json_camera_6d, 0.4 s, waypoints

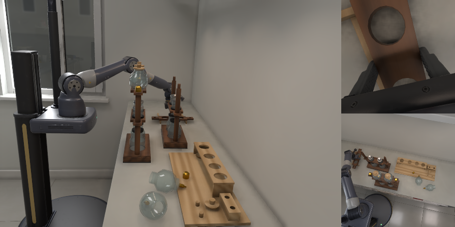R 14 31 1864, 12 95 30, 14 29 -95, 72. Base. Camera 1399, 5 -96 -28
{"arm": {"position": [0.014, 0.031, 1.864], "rotation": [0.983, -0.152, 0.100, 0.141, 0.287, -0.947], "gripper": 0.072}, "base": [0.000, 0.000, 0.000]}

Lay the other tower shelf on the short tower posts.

{"arm": {"position": [0.014, 0.016, 1.859], "rotation": [0.984, -0.149, 0.093, 0.133, 0.285, -0.949], "gripper": 0.061}, "base": [0.000, 0.000, 0.000]}
